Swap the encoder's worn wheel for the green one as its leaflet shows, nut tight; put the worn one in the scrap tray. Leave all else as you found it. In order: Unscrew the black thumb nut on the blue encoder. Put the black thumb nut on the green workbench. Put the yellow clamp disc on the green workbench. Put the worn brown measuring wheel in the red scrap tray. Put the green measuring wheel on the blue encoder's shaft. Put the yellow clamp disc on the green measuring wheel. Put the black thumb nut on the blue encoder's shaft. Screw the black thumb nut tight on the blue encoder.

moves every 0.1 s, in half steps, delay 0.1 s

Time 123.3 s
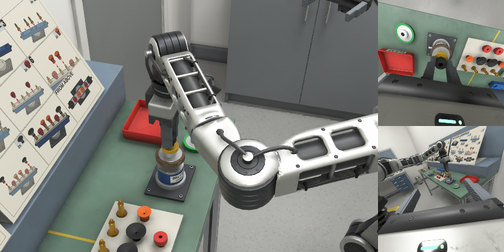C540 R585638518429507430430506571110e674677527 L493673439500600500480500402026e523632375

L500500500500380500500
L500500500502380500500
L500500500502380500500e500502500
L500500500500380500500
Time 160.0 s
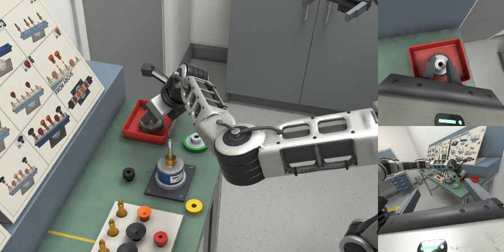C540 R585638518429507430430506571110e674677527 L478696488453579539564500577027e525643398

hold
hold
L500492500
L500478500
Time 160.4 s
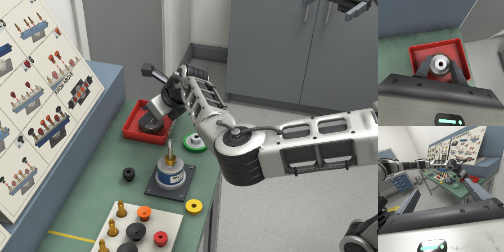C540 R585638518429507430430506571110e674677527 L479696487453579539564500577046e525643398

L505460497500500500504
L514446491
L533448481499502498500
L557468466
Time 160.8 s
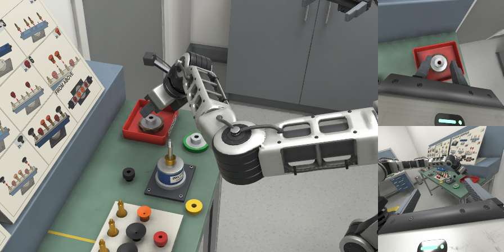C540 R585638518429507430430506571110e674677527 L481687486453579539564500577046e524640395

L574488458497504497500
L582498452
L577504455499504498500
L569508461
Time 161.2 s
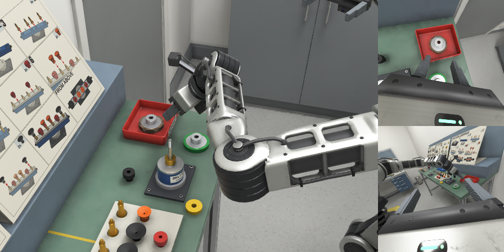C540 R585638518429507430430506571110e674677527 L497684477455581539566500575050e523638385

L552514471497502497500e504500474
L531520483e501496486
L514522491e502504492
L507518498
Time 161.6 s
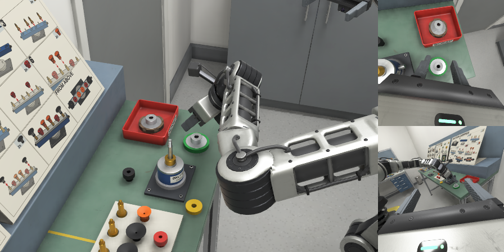C540 R585638518429507430430506571110e674677527 L506687471457582538567500575050e524638379

L502510499
L500506500
L498504500
hold
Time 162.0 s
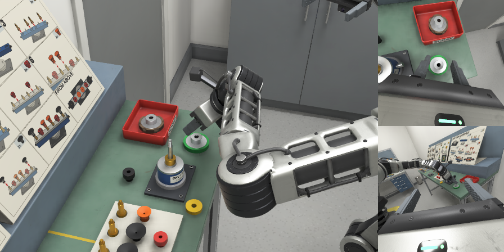C540 R585638518429507430430506571110e674677527 L507689471457582538567500575050e524639378

hold
hold
L500514500500502500500
L500528498
L500532498
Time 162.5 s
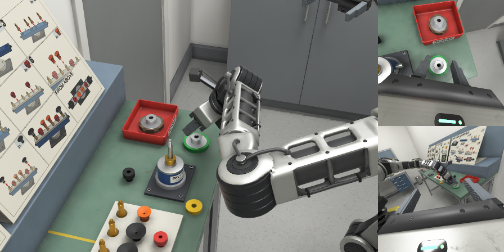C540 R585638518429507430430506571110e674677527 L506690471457582538567500574050e525640378

L500528498
L500522500
L500516500
L498508500
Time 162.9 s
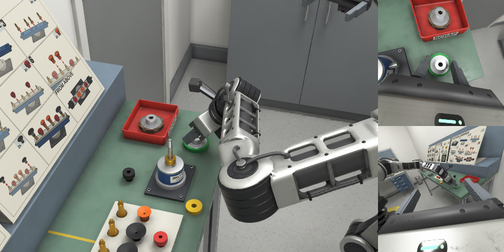C540 R585638518429507430430506571110e674677527 L506696471457582538567500574050e525642378

L500504500
L500502500
hold
L500500500500500500460
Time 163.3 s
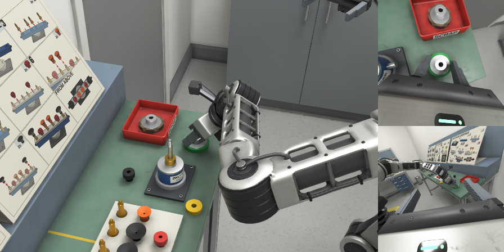C540 R585638518429507430430506571110e674677527 L506698471457582538567500574050e526643378

L500500500500500500460
L500500500500500500471
hold
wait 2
L500484500
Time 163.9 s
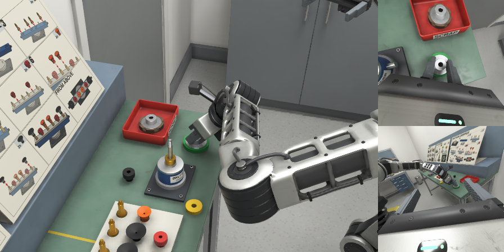C540 R585638518429507430430506571110e674677527 L506698471457582538567500574027e526643378

L500462500500498498500
L498434500500494500500
L499416498500492500500
L495404488500490500500
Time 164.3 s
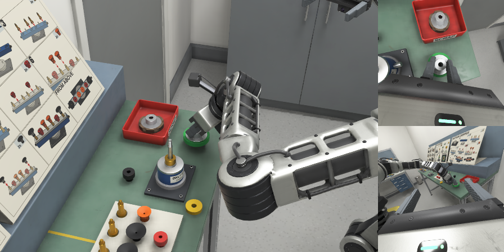C540 R585638518429507430430506571110e674677527 L506690471457582538566500575027e525640378

L488406474500488500500
L476416455500486500500
L468430437500484500500
L461448421500482500500
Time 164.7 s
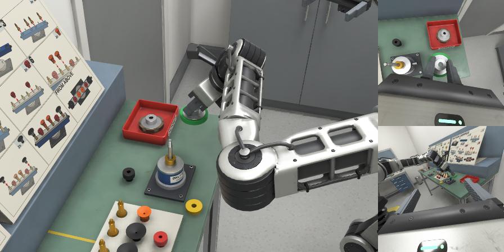C540 R585638518429507430430506571110e674677527 L503670465454582534559500581027e523632375

L459464414500482500500
L459474420500484500500
L465482430500488500500
L475498451500490500500
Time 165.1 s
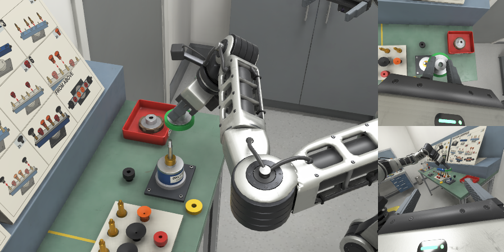C540 R585638518429507430430506571110e674677527 L495661448450582528548500588027e527627361

L485512470500492500500
L493516486
L499514496
L500508500500498500500
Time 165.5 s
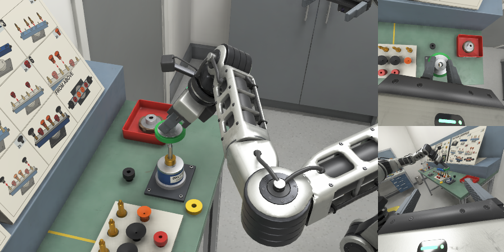C540 R585638518429507430430506571110e674677527 L491663440449582525544500590027e530626355

L498504500
L500502500
hold
hold
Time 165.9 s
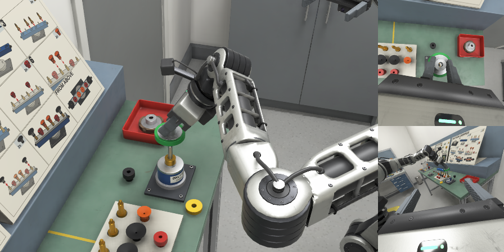C540 R585638518429507430430506571110e674677527 L491664440448582525543500590027e530627355

L500500500
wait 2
L500510500
L500520500
L500524498500500502500
L500524498
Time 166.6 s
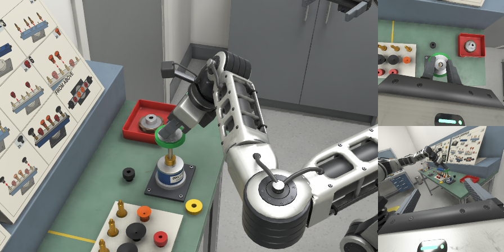C540 R585638518429507430430506571110e674677527 L491666440448582525543500590027e530627355

L500524500500500500500
L500526500
L500532500
L500536500
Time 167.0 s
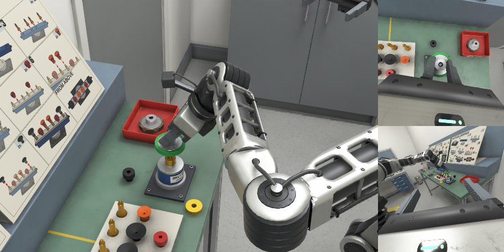C540 R585638518429507430430506571110e674677527 L491672440448582525543500590027e530629355

L500530500
L500522500
L500514500
L500508500
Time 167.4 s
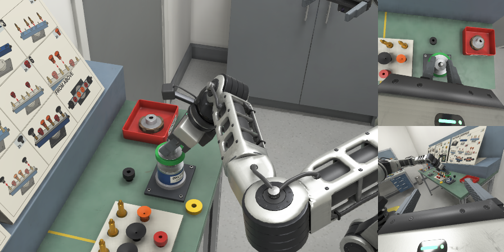C540 R585638518429507430430506571110e674677527 L491678440448582525543500590027e531631355

hold
hold
L500502500500500500519
hold
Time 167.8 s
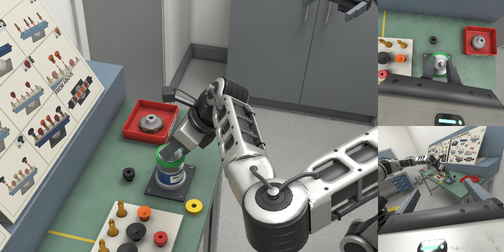C540 R585638518429507430430506571110e674677527 L491679440448582525543500590027e531631355

hold
hold
L500496500
L500482500
L500462498500498500512
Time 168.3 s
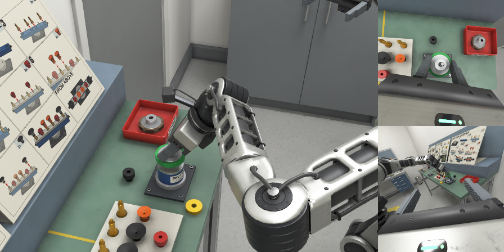C540 R585638518429507430430506571110e674677527 L491679440448582525543500590046e531631355

L507448489500494500500e499474494
L514446477499488498500e502476490
L528470451499484498500e516480467
L543502430499480498500
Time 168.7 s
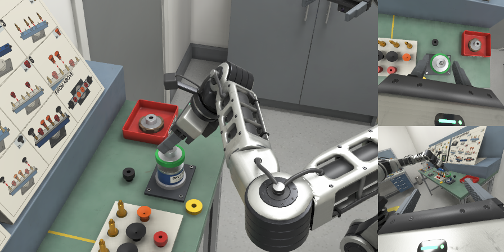C540 R585638518429507430430506571110e674677527 L493669437447582522539500592058e531627354

L547536425500476498500
L541562432500476498500
L528580453499480498500
L514586477499486498500
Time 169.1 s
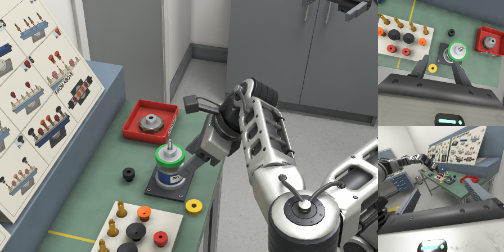C540 R585638518429507430430506571110e673677527 L502676423445583513523500597058e538626343

L506572491499490498500
L503550497500494500500
L500530500500496500500
L500520500
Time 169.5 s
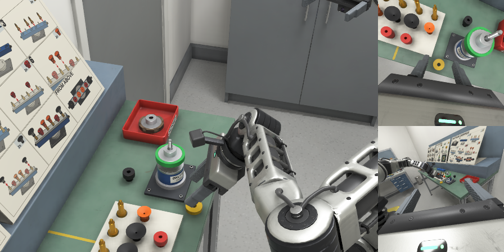C540 R585638518429507430430506571110e673677527 L504691419445583508515500599058e538630344

L500512500500498500500
L500506500
hold
hold
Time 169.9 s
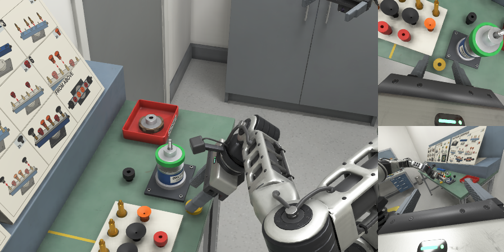C540 R585638518429507430430506571110e673677527 L504694419445583507513500599058e537631345

hold
L500512500
L500524500
L500528500
L500524500
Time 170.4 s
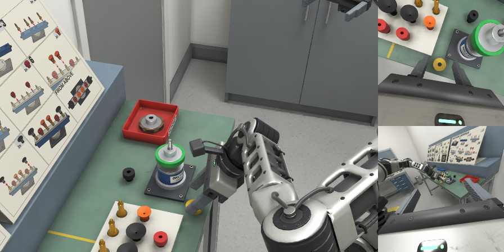C540 R585638518429507430430506571110e673677527 L504696419445583507513500599058e537632346

L500518500
L500512500
L500508500
L500506500
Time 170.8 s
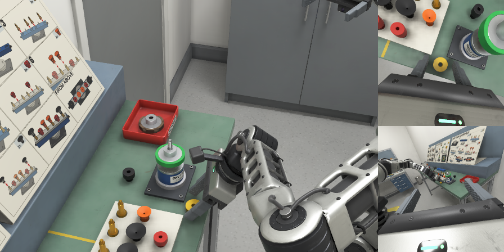C540 R585638518429507430430506571110e673677527 L504700419445583507513500599058e537633346

hold
hold
L500500500500500500460
L500500500500500500460
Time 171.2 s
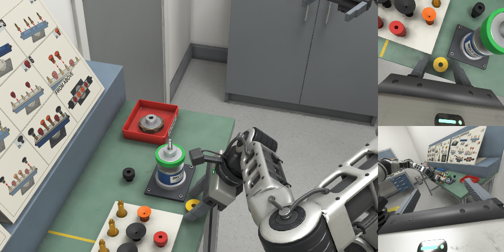C540 R585638518429507430430506571110e673677527 L504701419445583507513500599058e537634346

L500500500500500500460
L500500500500500500490
L500500500500500500490
L500498500500500500490
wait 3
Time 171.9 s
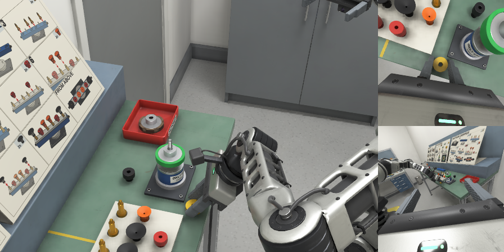C540 R585638518429507430430506571110e673677527 L504701419445583507513500599035e537634346

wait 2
L500484500500502500500
L500464502
L500438502500506500500
L499416506500510500500
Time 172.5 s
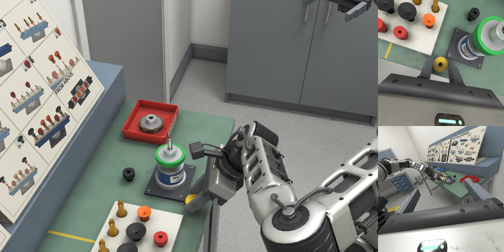C540 R585638518429507430430506571110e673677527 L504696420445583508515500599035e537632346

L492406517500514500500
L482408531500516500500
L470420548500518500500
L461432561498520500500
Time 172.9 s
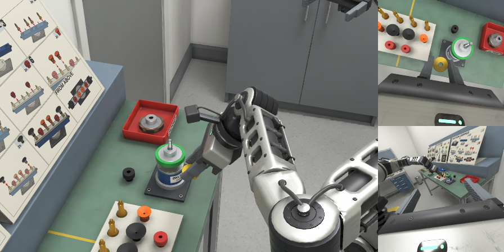C540 R585638518429507430430506571110e673677527 L501676424447583514525500597035e538627344

L460444564500520500500
L465458560500518500500e471490542
L473482543500514500500e482496533
L481502528501510502500e491506519
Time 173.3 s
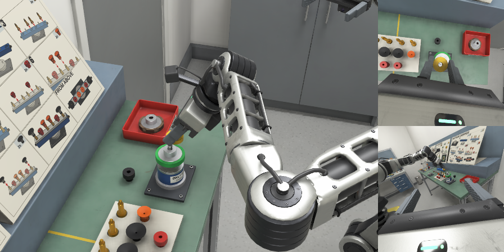C540 R585638518429507430430506571110e673677527 L493665437449584521539501592035e531626354

L491514512502506500500e499506506
L497512505500504500500e499504504
L500508502
hold
